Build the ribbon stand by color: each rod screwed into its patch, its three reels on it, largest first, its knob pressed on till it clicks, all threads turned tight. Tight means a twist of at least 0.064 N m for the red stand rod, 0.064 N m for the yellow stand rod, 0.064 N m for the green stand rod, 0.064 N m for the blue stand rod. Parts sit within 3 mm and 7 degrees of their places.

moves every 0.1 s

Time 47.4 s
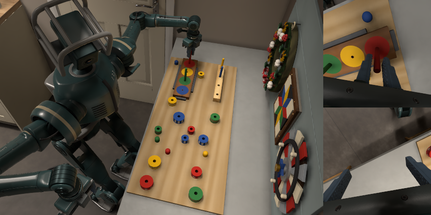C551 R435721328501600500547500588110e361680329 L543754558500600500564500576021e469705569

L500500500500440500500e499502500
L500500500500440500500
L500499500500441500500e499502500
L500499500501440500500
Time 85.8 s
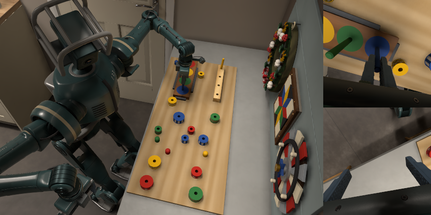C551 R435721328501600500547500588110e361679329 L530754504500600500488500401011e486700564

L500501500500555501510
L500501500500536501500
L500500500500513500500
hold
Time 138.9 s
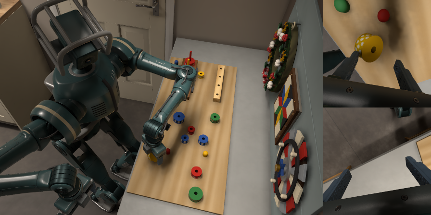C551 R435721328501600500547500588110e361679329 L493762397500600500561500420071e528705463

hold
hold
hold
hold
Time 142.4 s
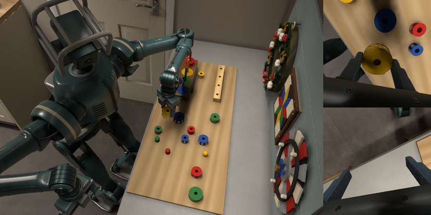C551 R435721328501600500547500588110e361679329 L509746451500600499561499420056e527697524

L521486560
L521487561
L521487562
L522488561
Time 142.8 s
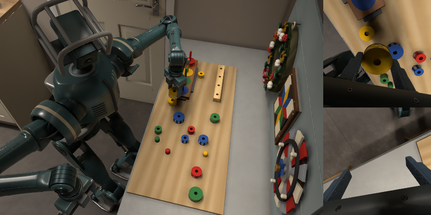C551 R435721328501600500547500588110e361679329 L517741474500600500560500420056e508697551

L522490561
L523491562
L522492562
Re499500500 L522494562500500500500e461506517
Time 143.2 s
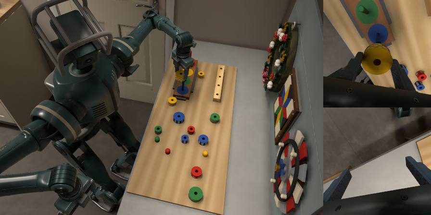C551 R435721328501600500547500588110e361679329 L527736503500600500560500420056e487698564

L522496562
L523498562
L521502559
L518504552
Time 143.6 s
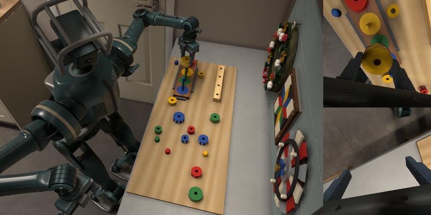C551 R435721328501600500547500588110e361679329 L535736529500600499560499420056e475700568

L514507538e493501501
L509508523e498503500
L504505509
hold
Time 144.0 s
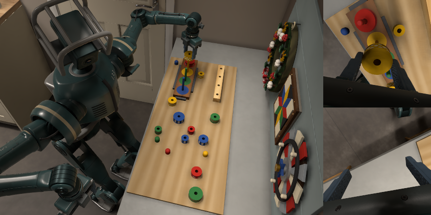C551 R435721328501600500547500588110e361679329 L539738540500600500560500420056e472700569

hold
hold
L500502500
L499504500
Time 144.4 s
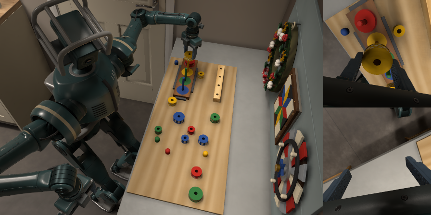C551 R435721328501600500547500588110e361679329 L539738540500600500560500420056e472700569

L499507500
L500509500
L500513500
L500518500
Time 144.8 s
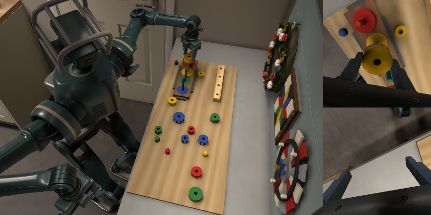C551 R435721328501600500547500588110e361679329 L539743540500600500560500420056e471700569

L499527500
L500534500
L500537500
L499536500e500501499
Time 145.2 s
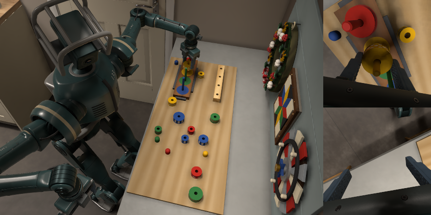C551 R435721328501600500547500588110e361679329 L539758540500600500560500420056e470699569

L499529500e501502499
L500520500e501502499
L500510500
hold
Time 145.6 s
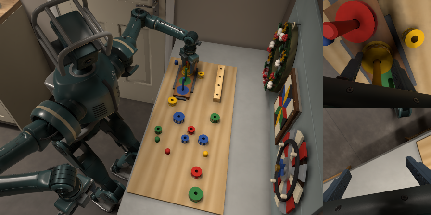C551 R435721328501600500547500588110e361679329 L539765540500600500560500420056e471700569

hold
L500500500500500500512
hold
hold
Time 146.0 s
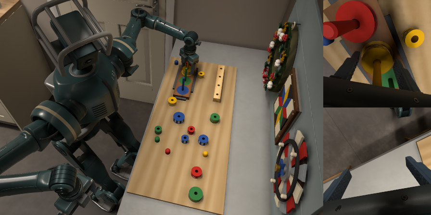C551 R435721328501600500547500588110e361679329 L539765540500600500561499420068e471700569

hold
L500499500
L500492500
L500483500500500500503
L501467496
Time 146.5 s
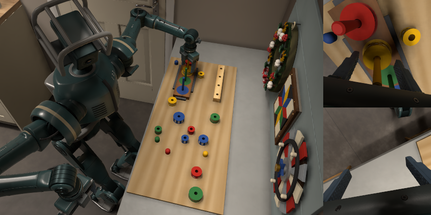C551 R435721328501600500547500588110e361679329 L539760540500600500561500420071e470700569

L501453490
L500445479500498501500
L499446469499496502500
L499453457498494503500
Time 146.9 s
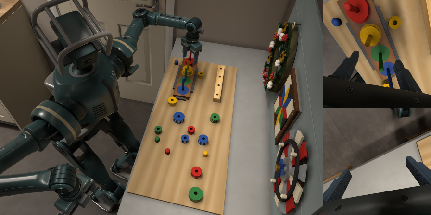C551 R435721328501600500547500588110e361679329 L539737530499600499563499423071e475699568

L498461448498492503500
L498470441497492504500
L498477437497492503500
L498485435497492503500
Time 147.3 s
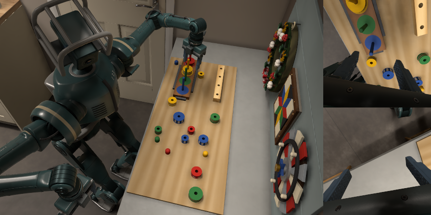C551 R435721328501600500547500588110e361679329 L538726504495600495572500431071e492698561

L498490435497491503500e543493471
L498495433496491503500e540490468
L498498433496491503500e538489466
L498502434496492503500
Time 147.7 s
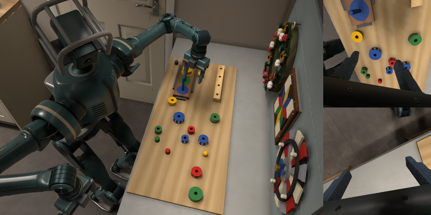C551 R435721328501600500547500588110e361679329 L537723476492599489580500440071e510694548

L498505433496492502500
L498509434496491502500
L499510434496491502500
L499512435496492502500
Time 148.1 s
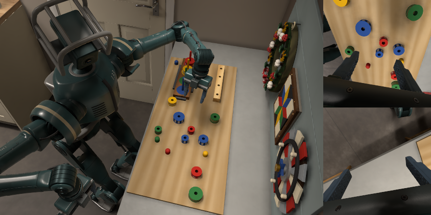C551 R435721328501600500547500588110e361679329 L537727448490598483587500450071e524693530

L499514434496492501500e521500452
L499517434496491501500e517500452
L499518435496491501500
L500519436496492501500
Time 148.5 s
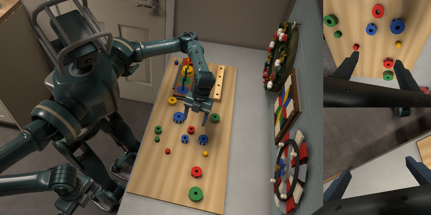C551 R435721328501600500547500588110e361679329 L536734420490597477592501461071e532693508

L500520437495492501500
L500522437495491501500
L500524437495491500500e499510448
L501525437495491500500e495509448
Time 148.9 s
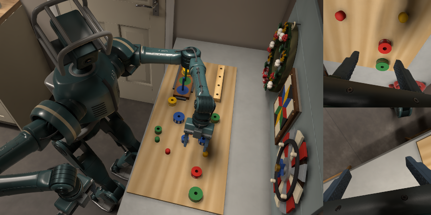C551 R435721328501600500547500588110e361679329 L535743393491595470596501473071e534698486

L501525438495492500500e491511449
L501526439496492500500
L501527440496493500500
L502527445497495499500
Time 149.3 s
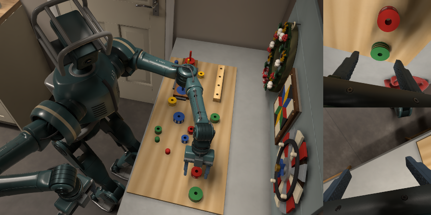C551 R435721328501600500547500588110e361679329 L535754367493593465599501483071e528703463

L502526450497496499500
L502519465
L502513479
L503506491
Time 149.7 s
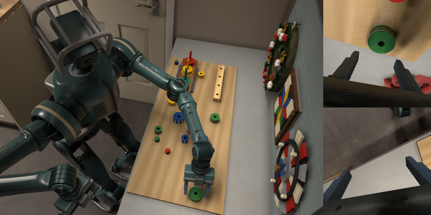C551 R435721328501600500547500588110e361679329 L535761353494593463599501486071e518707446

hold
hold
hold
L501501500
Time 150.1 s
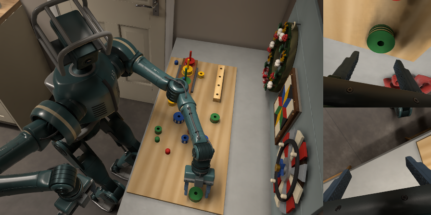C551 R435721328501600500547500588110e361679329 L535761353495593463599500486071e517708446

hold
L501502502
L501506505
L501513508
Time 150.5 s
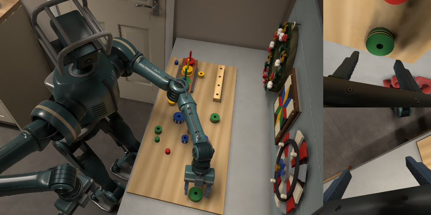C551 R435721328501600500547500588110e361679329 L535763354495593463599500486071e518709446

L501520510e506508510
L502521508e504507508
L501518504
L500511501
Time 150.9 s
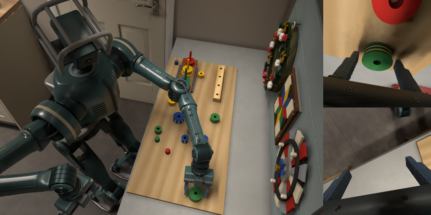C551 R435721328501600500547500588110e361679329 L536770357495593463599500486071e519712449

L499505500
L500501500
hold
hold
L500500500500500500460
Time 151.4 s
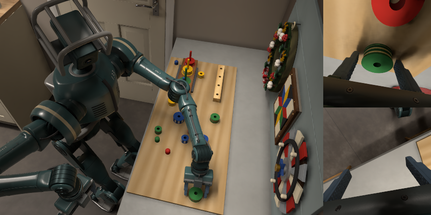C551 R435721328501600500547500588110e361679329 L536772357495593463599500486071e519713449

L500500500500500500460
L500500500500500500460
L500500500500500500460
L500500500500500500490
L500500500500500500490
L500496500500500500490
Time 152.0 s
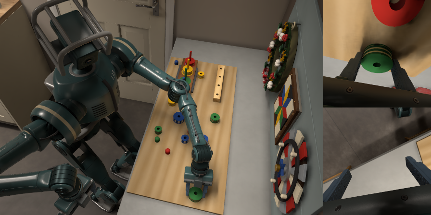C551 R435721328501600500547500588110e361679329 L536772357495593463599500486057e519713449

L500490501
L502484509
L503479521
L506476536
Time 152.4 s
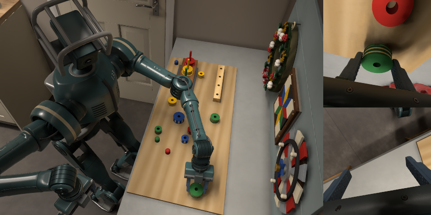C551 R435721328501600500547500588110e361679329 L536767360495593463599500486057e523710455

L506476548
L506478555501499501500e522486556
Re500499500 L505479559
L505480560501499501500
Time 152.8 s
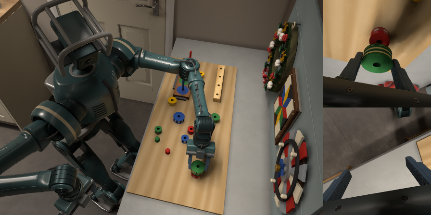C551 R435722328501600500547500588110e361679329 L539757380496593463599499487057e532704478

L504482560500499501500
L503484561
L503485561501499501500
L502486561
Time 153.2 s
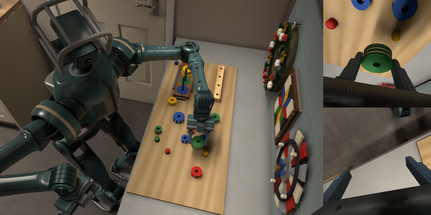C551 R435721328501600500547500588110e361679329 L540748409496593463599499489057e533701504

L502487561500499501500
L501487561
L500489561
L500490562501499500500
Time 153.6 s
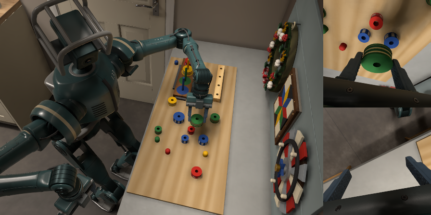C551 R435721328501600500547500588110e361679329 L541743435497593462600500490057e525700528

L500490562
L499491562501499501500
L498492562500499501500
L498493563
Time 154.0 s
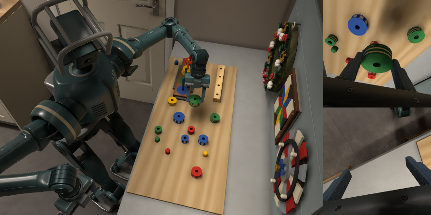C551 R435721328501600500547500588110e361679329 L540739462497593463600500492057e510699549

L497494562500499500500
L496495562
L496496562501499501500e453498527
Re500501500 L495498562501499501500e455502521
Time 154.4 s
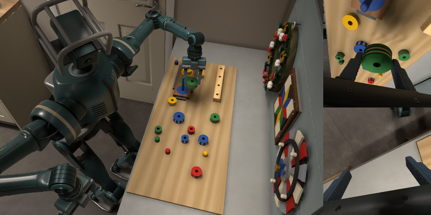C551 R435721328501600500547500588110e361679329 L538737488498593463600500493057e489697563

L495499562500499500500e456503517
L495501559500499500500
L494504554
L495506543
